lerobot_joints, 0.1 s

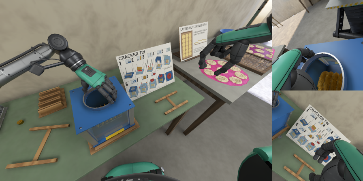R joints 127 98 -91 131 103 -78 9, 363 -290 361, 0 1 -100, 88 48 1, 31, tips 15 24 124, 23 70 125, 7 70 125, -10 40 66, -22 39 59. L joints 75 49 -65 102 115 -88 -67, 404 112 215, -4 -1 -100, 49 87 -3, 96, tips 18 25 117, 21 -115 119, 4 -116 120, -13 -111 118, -29 -106 101. Torso joints 273. Base. Head -7 42. Camera 124 -10 546, 67 -9 -74, -12 -99 1
{"right_j1.pos": 127.0, "right_j2.pos": 97.6, "right_j3.pos": -90.9, "right_j4.pos": 131.5, "right_j5.pos": 102.9, "right_j6.pos": -78.1, "right_j7.pos": 8.9, "right_grip.pos": 32, "right_thumb_x.pos": 15.1, "right_thumb_y.pos": 24.3, "right_thumb_z.pos": 124.4, "right_index_x.pos": 23.5, "right_index_y.pos": 70.0, "right_index_z.pos": 125.1, "right_middle_x.pos": 6.5, "right_middle_y.pos": 69.9, "right_middle_z.pos": 125.3, "right_ring_x.pos": -9.9, "right_ring_y.pos": 39.9, "right_ring_z.pos": 65.9, "right_little_x.pos": -21.8, "right_little_y.pos": 38.8, "right_little_z.pos": 59.1, "left_j1.pos": 74.6, "left_j2.pos": 48.6, "left_j3.pos": -65.1, "left_j4.pos": 101.6, "left_j5.pos": 114.9, "left_j6.pos": -88.3, "left_j7.pos": -67.0, "left_grip.pos": 100, "left_thumb_x.pos": 17.8, "left_thumb_y.pos": 24.7, "left_thumb_z.pos": 116.9, "left_index_x.pos": 21.0, "left_index_y.pos": -115.2, "left_index_z.pos": 119.1, "left_middle_x.pos": 3.9, "left_middle_y.pos": -115.7, "left_middle_z.pos": 120.4, "left_ring_x.pos": -12.9, "left_ring_y.pos": -111.3, "left_ring_z.pos": 118.3, "left_little_x.pos": -28.6, "left_little_y.pos": -106.1, "left_little_z.pos": 101.1, "t1.pos": 272.7, "forward.pos": 0.0, "left.pos": 0.0, "turn_left.pos": 0.0, "pan.pos": -7.0, "tilt.pos": 42.2}

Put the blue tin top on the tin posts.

{"right_j1.pos": 127.0, "right_j2.pos": 97.6, "right_j3.pos": -90.9, "right_j4.pos": 131.5, "right_j5.pos": 102.9, "right_j6.pos": -78.1, "right_j7.pos": 8.9, "right_grip.pos": 32, "right_thumb_x.pos": 15.2, "right_thumb_y.pos": 24.2, "right_thumb_z.pos": 124.4, "right_index_x.pos": 23.5, "right_index_y.pos": 70.1, "right_index_z.pos": 125.1, "right_middle_x.pos": 6.5, "right_middle_y.pos": 70.0, "right_middle_z.pos": 125.2, "right_ring_x.pos": -9.9, "right_ring_y.pos": 39.9, "right_ring_z.pos": 66.1, "right_little_x.pos": -21.3, "right_little_y.pos": 38.9, "right_little_z.pos": 58.6, "left_j1.pos": 73.9, "left_j2.pos": 48.6, "left_j3.pos": -65.3, "left_j4.pos": 101.5, "left_j5.pos": 114.4, "left_j6.pos": -87.8, "left_j7.pos": -67.5, "left_grip.pos": 100, "left_thumb_x.pos": 14.8, "left_thumb_y.pos": -9.8, "left_thumb_z.pos": 124.9, "left_index_x.pos": 20.2, "left_index_y.pos": -83.7, "left_index_z.pos": 126.5, "left_middle_x.pos": 4.4, "left_middle_y.pos": -96.5, "left_middle_z.pos": 123.3, "left_ring_x.pos": -12.2, "left_ring_y.pos": -106.7, "left_ring_z.pos": 119.9, "left_little_x.pos": -28.9, "left_little_y.pos": -107.7, "left_little_z.pos": 100.7, "t1.pos": 272.8, "forward.pos": 0.0, "left.pos": 0.0, "turn_left.pos": 0.0, "pan.pos": -7.0, "tilt.pos": 42.1}
